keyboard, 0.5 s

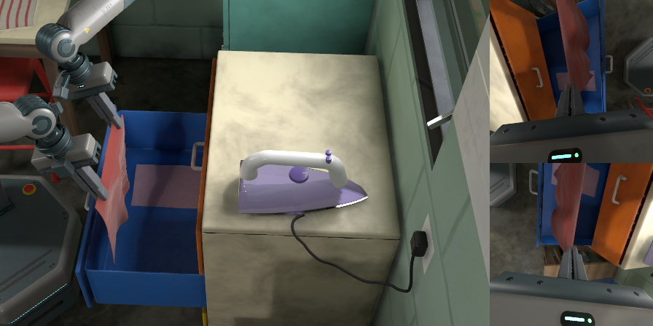R -300 1188 875, 35 94 -1, 94 -35 -3, 2. L -293 1189 1086, 34 94 -1, -94 34 3, 2. Camera 2200, 1 78 63, 100 -1 0

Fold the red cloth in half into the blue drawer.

R> f21 x2 L> f21 x1
